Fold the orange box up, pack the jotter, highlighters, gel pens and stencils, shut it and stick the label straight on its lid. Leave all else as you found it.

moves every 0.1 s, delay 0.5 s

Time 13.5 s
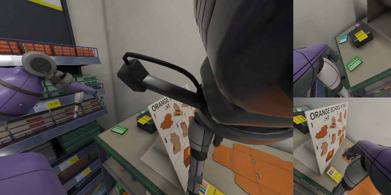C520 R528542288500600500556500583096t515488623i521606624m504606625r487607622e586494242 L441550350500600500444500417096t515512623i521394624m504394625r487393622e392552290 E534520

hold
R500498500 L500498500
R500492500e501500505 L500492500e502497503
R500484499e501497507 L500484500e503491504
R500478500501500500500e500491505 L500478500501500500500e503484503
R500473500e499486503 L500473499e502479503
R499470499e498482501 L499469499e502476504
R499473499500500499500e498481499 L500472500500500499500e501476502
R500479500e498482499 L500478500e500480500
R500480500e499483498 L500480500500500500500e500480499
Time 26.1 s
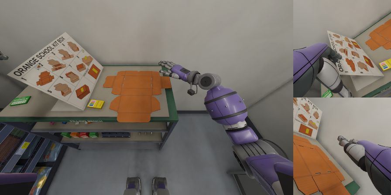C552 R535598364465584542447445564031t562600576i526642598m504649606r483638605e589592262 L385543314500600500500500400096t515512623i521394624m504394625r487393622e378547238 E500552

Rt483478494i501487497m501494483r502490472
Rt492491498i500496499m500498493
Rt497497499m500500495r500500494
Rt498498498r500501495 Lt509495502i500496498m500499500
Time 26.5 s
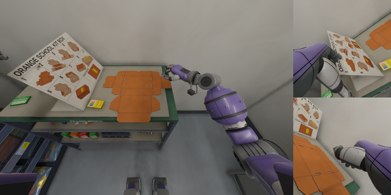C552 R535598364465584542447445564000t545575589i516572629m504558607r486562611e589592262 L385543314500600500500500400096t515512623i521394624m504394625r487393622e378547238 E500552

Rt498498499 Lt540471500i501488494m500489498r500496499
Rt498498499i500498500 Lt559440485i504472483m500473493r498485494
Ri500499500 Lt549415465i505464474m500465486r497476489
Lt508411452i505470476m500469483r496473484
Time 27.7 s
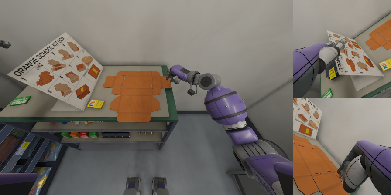C552 R535598364465584542447445564000t521544581i517547624m506544574r490540566e589592262 L385543314500600500500500400031t562400576i527358598m505351606r483361604e378547238 E500552

Lt480523493i500510498
Lt492507496i500504499m500502493r500501493
Lt498502499m500501495r500500495
Lt498502499i501505498r500499495
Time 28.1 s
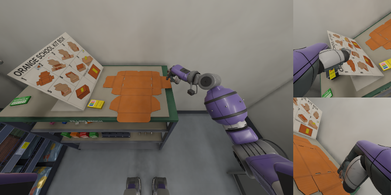C552 R535598364465584542447445564000t521544581i517547624m506544574r490540566e589592262 L385543314500600500500500400000t546425588i516428629m505442608r488435613e378547238 E500552

Lt498502499i500503499e502506506
Li500503499
R499505500 L505502504501500500500e502507507
R496521501 L522511515503499500500i500501500e502506504
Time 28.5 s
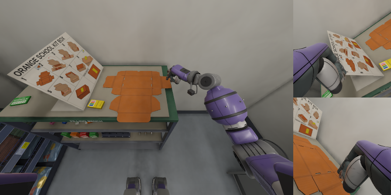C552 R535598364465584542447445564000t521544581i517547624m506544574r490540566e589592262 L385543314500600500500500400000t523453581i517448626m506457576r490461570e378547238 E500552

R493534501 L541520527505498500500
R495524501 L550524533507498501500
R498511500 L553527534507498501500e500495509
L552526533507498500500e504504521
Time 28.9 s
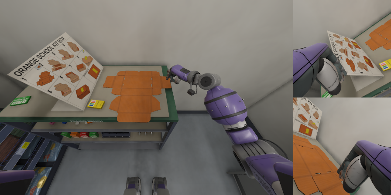C552 R535598364465584542447445564000t521544581i517547624m506544574r490540566e589592262 L385543314500600500500500400000t521455580i517452625m506457574r490460566e379548239 E500552

L550526534508498500500e510517532
L550527537508498500500e518530541
L548527540508498500500
L543529544509498500500
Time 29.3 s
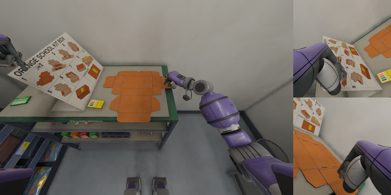C552 R533608364465584542447445565000t521544581i517547624m506544574r490540566e586594261 L402552325498600507502507400000t521455580i517452625m506457574r490460566e379549241 E500552

L535533546509497500500
L527535548509497500500
L520536551509498501500
L513538554509498501500
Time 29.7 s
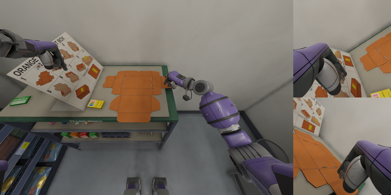C552 R533607364465584542447445564000t521544581i517547624m506544574r490540566e586594261 L422562340497599517505517402000t521455580i517452625m506457574r490460566e383554253 E500552

L507539555509497501500
L504538554508497501500
L504539555508497501500
L504539555509497501500
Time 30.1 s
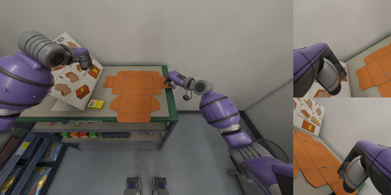C552 R533607364465584542447445564000t521544581i517547624m506544574r490540566e586594261 L436576360497596528509528404000t521455580i517452625m506457574r490460566e396568268 E500552

L503538553509497500500
L503534547508498500500
L502527537506498501500
L500516519
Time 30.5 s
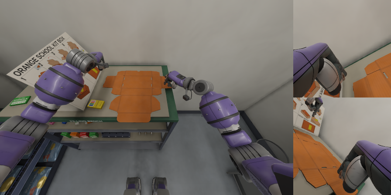C552 R533607364465584542447445564000t521544581i517547624m506544574r490540566e586594261 L440593386494592539512540409000t521455580i517452625m506457574r490460566e414578279 E500552

L499506506502499500500
hold
hold
hold
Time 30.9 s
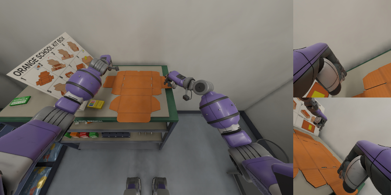C552 R533607364465584542447445565000t521544581i517547624m506544574r490540566e586594261 L442606405492587548514549414000t521455580i517452625m506457574r490460566e429578288 E500552

hold
L499501500
L498501500
hold
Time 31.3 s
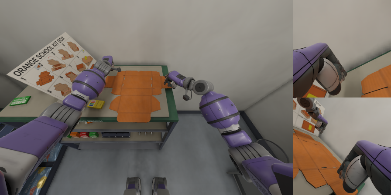C552 R533607364465584542447445564000t521544581i517547624m506544574r490540566e586594261 L442607407492587549515550415000t521455580i517452625m506457574r490460566e431578289 E500552

hold
hold
R501518500 L500517500e504500500
R501534501 L500533501e511502501
R500536500 L501537501e513504501
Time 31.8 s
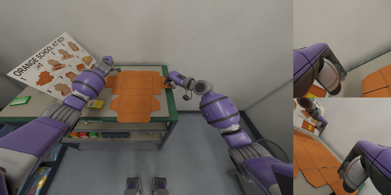C552 R533607364465584542447445564000t521544581i517547624m506544574r490540566e586594261 L441607407492587549515550415000t521455580i517452625m506457574r490460566e431578289 E500552

R500527500 L501528500e512504502
R500518500 L500518500
R500512500 L500512500
R500507500 L500507500
R500503500
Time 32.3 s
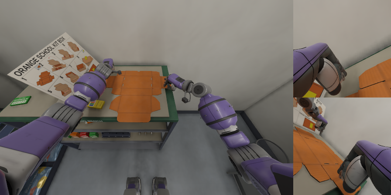C552 R533614364465584542447445564000t521544581i517547624m506544574r490540566e585595260 L441614407492587549515550415000t521455580i517452625m506457574r490460566e433578290 E500552

L500503500
hold
R499502501 L500503499
R497502503 L503502497
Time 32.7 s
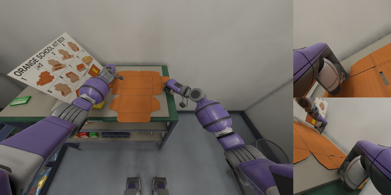C552 R533623365465583542447445564000t521544581i517548624m506544574r490540566e583596259 L441623408492586550515550415000t521455580i517452625m506457574r490460566e437579290 E500552

R494502506 L505502494
R492502507 L507502493
R494502505499499499500 L507502493i501503499
R504503495498497498500i500503501 L512502487498501500500
R515503485497494498500 L519502480496503499500i501504499
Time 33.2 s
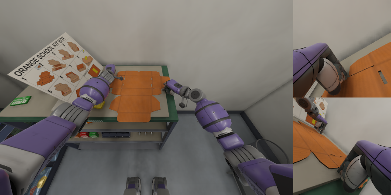C552 R533623365465583542447445564000t521544581i517548624m506544574r490540566e583596260 L441623408492586550515550415000t521455580i517451625m506457574r490460566e437580290 E500552

R522505479497493497500i500501500 L523502475495504499500
R523507477497492497500 L525502473495503499500i501506498
R522507475497492497500i499501500 L525502473495503500500
R520506474496492497500i500496499 L523503473495504500500
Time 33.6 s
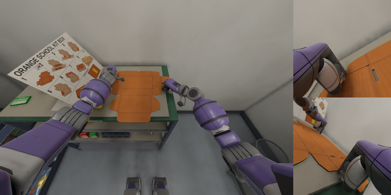C552 R531623367465584542446446564000t521544581i518546624m506544574r490540566e582596261 L444623404492586550515550415000t521455580i517450625m506457574r490460566e436583286 E500552

R518500474497492497500i500498500 L518503470495504499500i501508498
R514500472497492497500 L515504468494503499500i501508497
R509500470497492497500i501496499 L510504466494503500500i501509497e484505482
R505500469497492497500i501496499 L506504466494504500500i502511496
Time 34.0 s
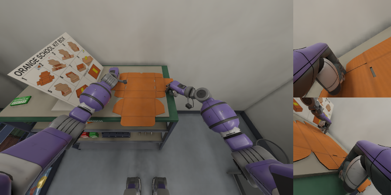C552 R539624359464586536439449561000t521544581i516554626m506544574r490540566e589594258 L451623396494589546512546412000t521455580i516446626m506457574r490460566e433587281 E500552

R501500468497492497500i501497499 L502504466494504499500i502510496
R499501468498492497500i500497499 L500504466494503499500
R498501469498492496500 L500504465494503500500i501508497
R498501472497492496500 L500505468494504500500i501508497
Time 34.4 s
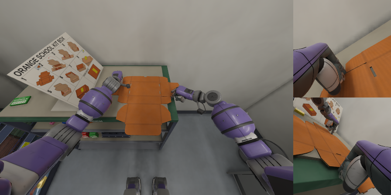C552 R546625346465589528430455555000t521544581i517550625m506544574r490540566e598590249 L459623383497592540508540409000t521455580i517449625m506457574r490460566e428591273 E500552

R498501477497492496500i499500500 L500505474494504500500i501507497
R499501482498493497500i500501500 L500505480495503500500i501506498
R499502491499496498500 L500504487496502500500
Ri500501500 Li501505498
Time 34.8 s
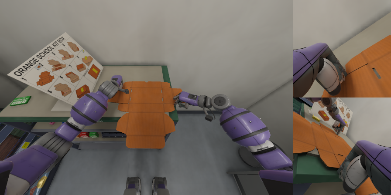C552 R547625334466591522423459549000t521544581i518546624m506544574r490540566e603588244 L460623371499594535505535407000t521456580i518454624m506457574r490460566e422592267 E500552

R500501500 Li501505498
R500501500
Li501505498
R502500498i499502501 L499504500
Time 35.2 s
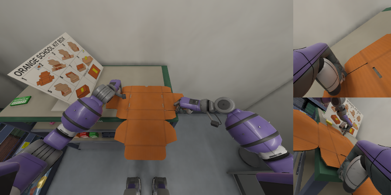C552 R547625324469594516415465541000t521544581i518546624m506544574r490540566e607584240 L460623361500596530500530404000t521456580i517454624m506457574r490460566e416592261 E500552

R504498496 L497502502
R505491495i499503501 L495494503
R505481496 L493484504i500503499
R503468497 L496468503i499499500
R499462495499498500500i500501500 L502461503i499496502e495488516
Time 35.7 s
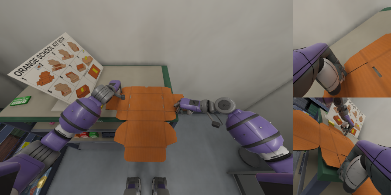C552 R547625323469594515415466540000t521543581i518545624m506544574r490540566e607584240 L460623360501596529500529404000t521456580i517453624m506457574r490460566e416592261 E500552

R485477479499491497500 L523471511497500500500i500498501e513492529
R471500461498484493500 L543489520493500500500
R463511450498480491500i500502501 L556497526492501500500i500498501
R464512450498480492500i500502501 L557498526492501501500
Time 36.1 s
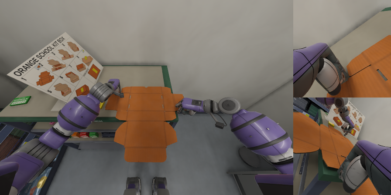C552 R549619321469594515415466540000t521544581i517547624m506544574r490540566e611580238 L458618362501596528500528404000t521456580i518457623m506457574r490460566e414589264 E500552

R468511455498482493500 L557498525492500501500
R474508464498486494500 L554497524493500500500
R485505479498492497500 L548498522494500500500
R494502493499497499500 L538499517495500500500
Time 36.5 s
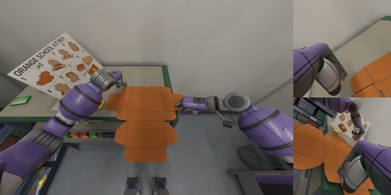C552 R543612312473596510409471530000t521544581i518546624m506544574r490540566e614577239 L466608366501597523500523403000t521456580i518454624m506457574r490460566e420587273 E500552

L522500509497500500500
R500500500
hold
hold
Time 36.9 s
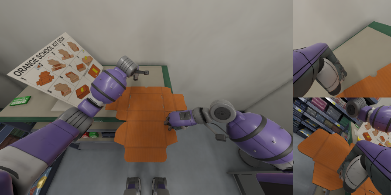C552 R529616292483598502402483506000t521544581i518548624m506544574r490540566e611580240 L492607377500599511499511401000t521456580i518453624m506457574r490460566e447580292 E500552

Ri499501500
Rt507507503i498516504m500500505r500500501 L500500501
Rt520522508i499549502m499508530r500499516
Rt530536506i504578487m497551551r497525548 L500500500
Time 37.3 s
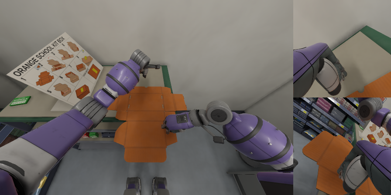C552 R528617292483599501402483505000t521544581i518548624m506544574r490540566e611580240 L500607380500600507499507400000t521456580i518453624m506457574r490460566e453577294 E500552

Rt529543497i506577473m498595532r493577548
Rt517542484i507553470m499596501r493598519
Rt507527484i507525481r496578489
Rt497514490i505510491m501521485r499534482
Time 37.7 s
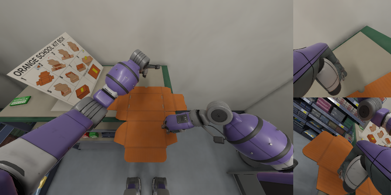C552 R528617292483598501402483505000t522545581i517549625m506544575r490540566e611580240 L500607380500600507499507400000t521456580i518453624m506457574r490460566e453577294 E500552

Ri503502497m501508493r500510492
Rt497501501m500505495r499507493 Lt503491506i501494502m500505502r500504502
Rt498500501m500504496 Lt509486508i502492502m500503504r500501506
Rt499500500i501505493 Lt509486508i503492502m500502505r500501507
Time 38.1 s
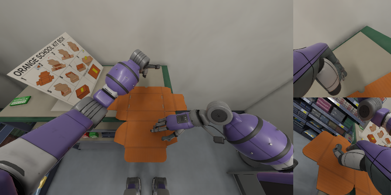C552 R529617292483599501402483505025t559590584i521632609m504628621r484605621e611580240 L500607380500600507499507400000t521456580i518453624m506457574r490460566e453577294 E500552

Lt510505516i504494501m500501506r500500507
Lt512520518i503497501m500501506r500501506
Lt513518516m500502505r500502505
Lt514518513i501496501m500501505r500502505
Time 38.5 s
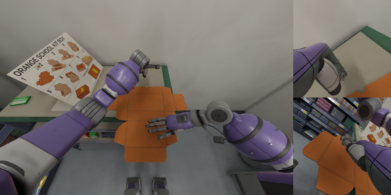C552 R528617292483598501402483505026t556604574i526638603m504651604r483641602e611580240 L500607380500600507499507400000t521454581i518452625m506458575r490461567e453577294 E500552

Lt516514508i500499500m500501505r500502505
Lt516515506m500501505r500501505
Lt516517503i499502499m500501505r500501505
Lt513517502i499504499m500501505r500501505
